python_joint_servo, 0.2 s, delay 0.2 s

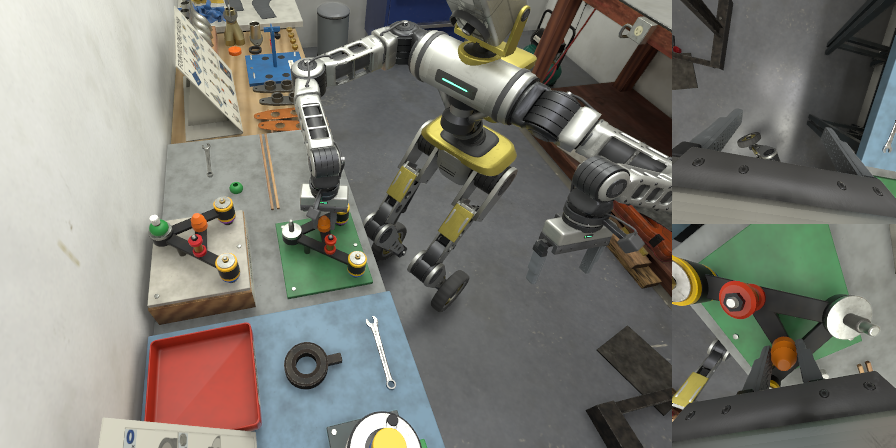R joints 85 15 -92 75 -94 85 15, 500 -40 76, 0 0 -100, 71 -70 0, 32. L joints 133 98 -113 129 -98 109 -92, 303 434 208, 13 22 -97, 87 -50 0, 110. Torso joints 324. Base. Camera 915 416 836, -45 -45 -78, -73 68 3
right.servo_j([1.477, 0.265, -1.605, 1.317, -1.642, 1.489, 0.268])
right.gripper.move(0.032)
left.servo_j([2.319, 1.715, -1.974, 2.247, -1.705, 1.899, -1.607])
left.gripper.move(0.110)
torso.move(0.324)
base.move(0.000, 0.000, 0.000)

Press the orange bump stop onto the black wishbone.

right.servo_j([1.480, 0.261, -1.605, 1.310, -1.638, 1.498, 0.265])
right.gripper.move(0.049)
left.servo_j([2.318, 1.716, -1.975, 2.247, -1.707, 1.897, -1.607])
